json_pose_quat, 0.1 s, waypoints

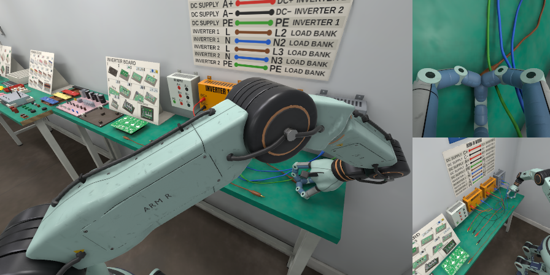R 510 -262 7, 16 59 -79, 94 15 30, 0, tips 0 -9 129, 7 4 129, -6 3 128. Camera -2 -275 519, 66 47 -58, 55 -84 -6
{"arm": {"position": [0.510, -0.262, 0.007], "rotation": [0.123, -0.579, -0.748, -0.298], "gripper": 0.000, "thumb": [0.000, -0.009, 0.129], "index": [0.007, 0.004, 0.129], "middle": [-0.006, 0.003, 0.128]}}

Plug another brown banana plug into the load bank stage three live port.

{"arm": {"position": [0.510, -0.263, 0.009], "rotation": [0.125, -0.579, -0.748, -0.298], "gripper": 0.001, "thumb": [0.000, -0.010, 0.131], "index": [0.008, 0.005, 0.129], "middle": [-0.006, 0.004, 0.130]}}
